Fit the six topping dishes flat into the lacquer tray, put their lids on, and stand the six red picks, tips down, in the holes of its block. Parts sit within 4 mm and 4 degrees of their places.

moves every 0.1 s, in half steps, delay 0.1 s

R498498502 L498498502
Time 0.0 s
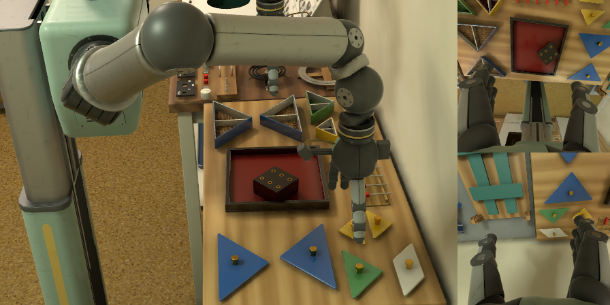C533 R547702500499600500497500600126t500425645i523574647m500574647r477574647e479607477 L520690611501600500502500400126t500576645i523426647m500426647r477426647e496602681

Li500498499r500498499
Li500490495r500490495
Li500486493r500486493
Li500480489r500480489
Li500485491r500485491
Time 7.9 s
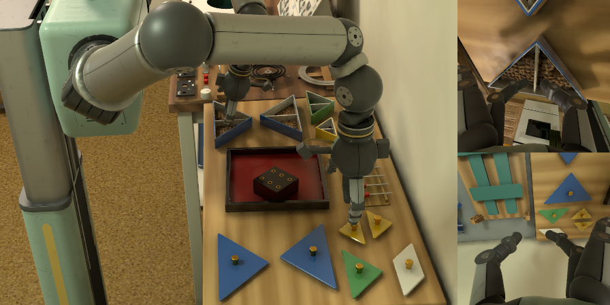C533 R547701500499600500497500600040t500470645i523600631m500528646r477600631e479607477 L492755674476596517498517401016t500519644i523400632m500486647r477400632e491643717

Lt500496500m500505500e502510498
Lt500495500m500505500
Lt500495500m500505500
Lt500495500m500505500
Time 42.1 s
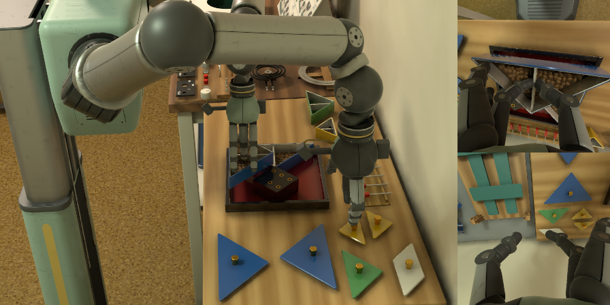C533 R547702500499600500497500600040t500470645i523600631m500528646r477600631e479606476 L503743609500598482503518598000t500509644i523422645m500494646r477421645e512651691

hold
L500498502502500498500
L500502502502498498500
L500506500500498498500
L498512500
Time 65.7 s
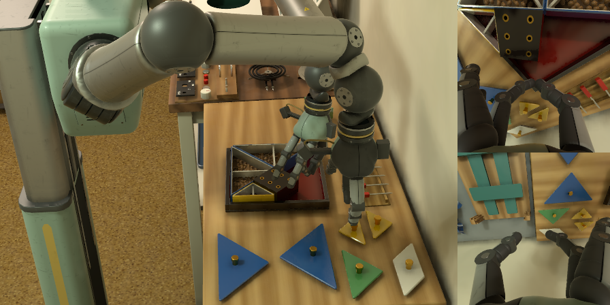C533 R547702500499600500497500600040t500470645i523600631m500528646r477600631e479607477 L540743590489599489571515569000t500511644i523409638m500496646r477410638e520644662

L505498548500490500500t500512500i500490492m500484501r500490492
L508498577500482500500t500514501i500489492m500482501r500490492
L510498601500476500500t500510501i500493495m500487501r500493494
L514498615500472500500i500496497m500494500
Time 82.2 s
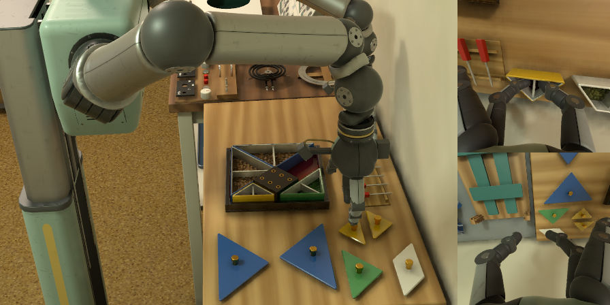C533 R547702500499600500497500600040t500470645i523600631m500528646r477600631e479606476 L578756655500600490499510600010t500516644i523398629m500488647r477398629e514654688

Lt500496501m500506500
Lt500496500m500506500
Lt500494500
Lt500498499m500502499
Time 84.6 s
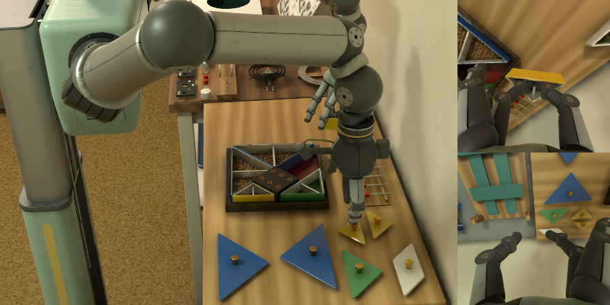C533 R547702500499600500497500600040t500470645i523600631m500528646r477600631e479607476 L562738641491599496588510547000t500510645i523419644m500495647r477422645e512635685

L464498468500572500500e508482468
L464500468500570500500i500503501e506480468
L464500466498570502500
L464498466498570500500
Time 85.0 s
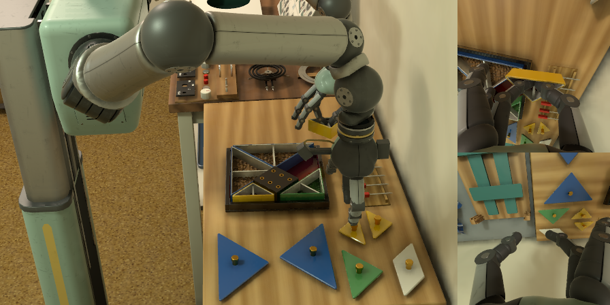C533 R547702500499600500497500600040t500470645i523600631m500528646r477600631e479606476 L554738634489599501599511494000t500510645i523422645m500495647r477423645e513630679

L464498464500570500500
L464498462500570500500
L462498462498570500500
L460498462498570500500e505498474
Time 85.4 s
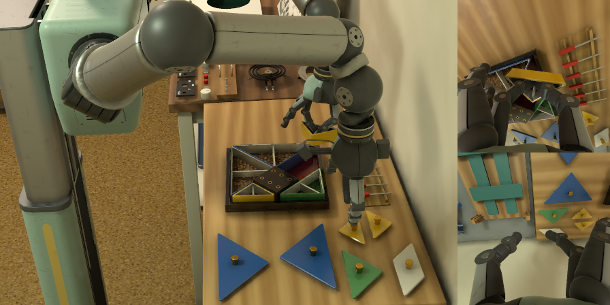C533 R547702500499600500497500600040t500470645i523600631m500528646r477600631e479606476 L546738625491599506582511443000t500510645i523423645m500495647r477423645e514626672

L462498464500568500500
L460498462500572500500
L460498460500572500500
L460500460498568502500
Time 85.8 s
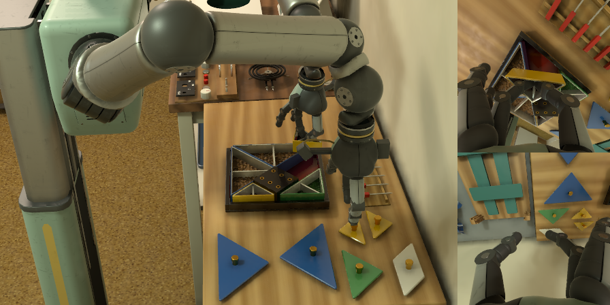C533 R547702500499600500497500600040t500470645i523600631m500528646r477600631e479606477 L539738616496599510541511410000t500510645i523423645m500495647r477423645e514624665

L460504462498564502500
L468512470498554500500
L475520479498540500500
L484520491500520500500
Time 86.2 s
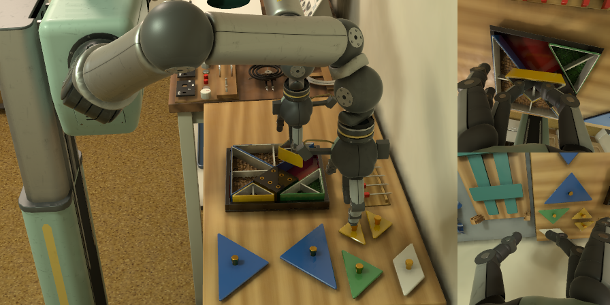C533 R547702500499600500497500600040t500470645i523600631m500528646r477600631e479606477 L532741609499599511502511401000t500510645i523423645m500495647r477423645e515623658

L494514498500508500500
hold
L498500502
hold
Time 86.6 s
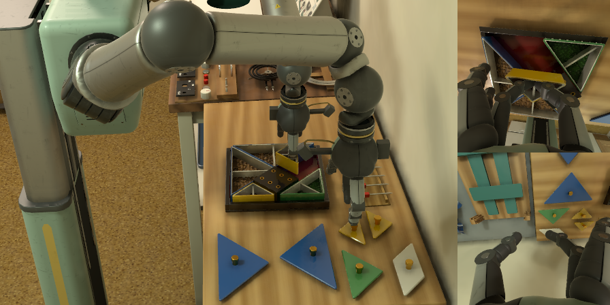C533 R547702500499600500497500600040t500470645i523600631m500528646r477600631e479606477 L532743608500599511498511401000t500510645i523423645m500495647r477423645e515624657

hold
Li500491495r500491495
hold
Li500491495r500491495
Li500491495r500491495
Li500491495r500491495
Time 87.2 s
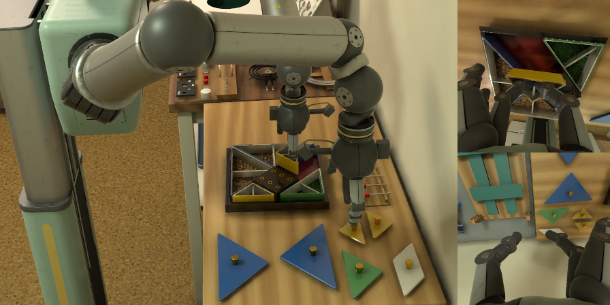C533 R547702500499600500497500600040t500470645i523600631m500528646r477600631e479606477 L532743608500599511498511401000t500510645i523414640m500495647r477413640e515624657

Li500492494r500492494
Li500492494r500492494
Li500492494r500492494
hold
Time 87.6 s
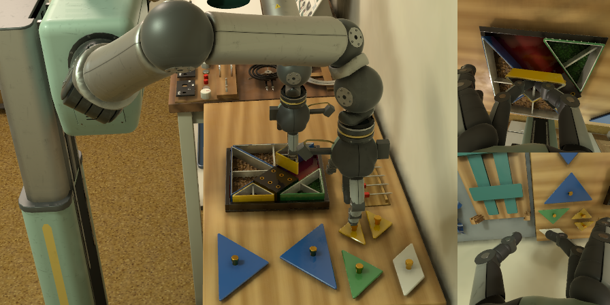C533 R547702500499600500497500600040t500470645i523600631m500528646r477600631e479606477 L532743608500599511498511401000t500510645i523403633m500495647r477403633e515624657

hold
hold
L498498502500500498500
L498502502
L498506502
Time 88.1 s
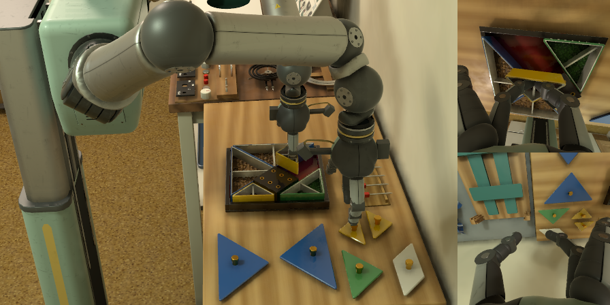C533 R547702500499600500497500600040t500470645i523600631m500528646r477600631e479606477 L532743608500599511498511401000t500510645i523399630m500495647r477398630e515624657

L498512502502500500500
L500516502
L500520502
L498522504
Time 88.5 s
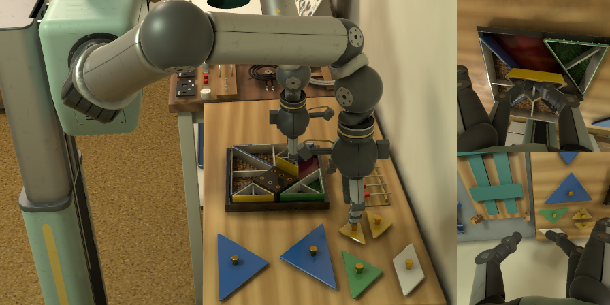C533 R547702500499600500497500600040t500470645i523600631m500528646r477600631e479606477 L532746608500599512498512401000t500510645i523399630m500495647r477399630e516627655

L496524504e504514492
L498522502
L498520500
L498518502
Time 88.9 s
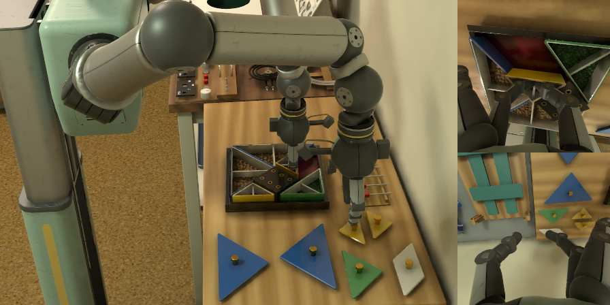C533 R547702500499600500497500600040t500470645i523600631m500528646r477600631e479606477 L532751608500599512498512401000t500510645i523399630m500495647r477399630e517630653

L498512502
L498504502
hold
hold
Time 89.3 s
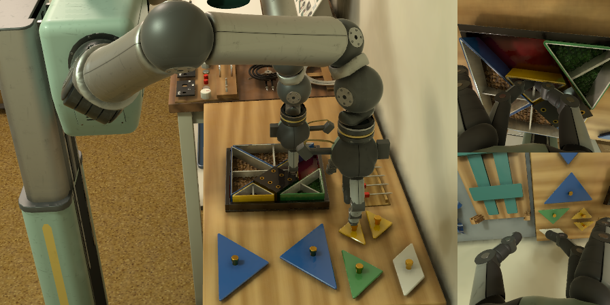C533 R547702500499600500497500600040t500470645i523600631m500528646r477600631e479606477 L532754608500599512498512401000t500510645i523399630m500495647r477399630e518632653

hold
L498500502t500489495i500498498m500517491r500498498
Lt500496499i500499499m500506498r500499499
L498500502t500501500i500501500m500499500r500501500
Li500501501r500501501
Lt500501500
L498496504t500501500m500500499
L500476504t500503500m500498500
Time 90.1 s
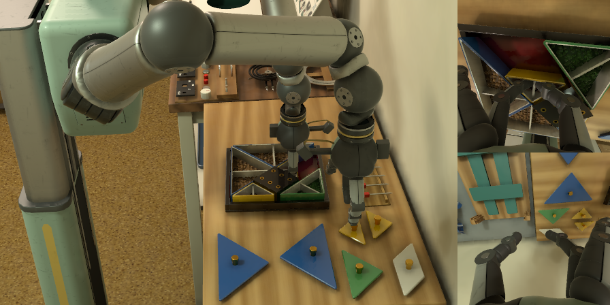C533 R547702500499600500497500600040t500470645i523600631m500528646r477600631e479607477 L532754608500599512498512401002t500512645i523398630m500492647r477398630e518631653

L502454506498494498500t500507499m500491499
L507444518498480498500t500511500i500499499m500488500r500499499
L514446533496466496500t500512500m500487500
L525466547496452496500t500508500
